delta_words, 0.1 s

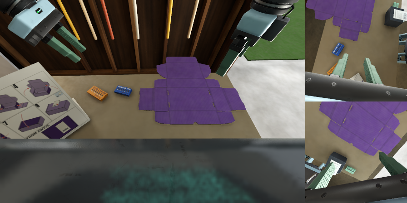R 223 211 281, -1 100 0, 70 1 71, 110. L -224 212 320, 49 87 1, 1 1 -100, 40. Base. Head 0 56. Camera 1399, 0 83 56, 100 0 0

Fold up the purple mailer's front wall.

R right 0 L right 0 B501471500
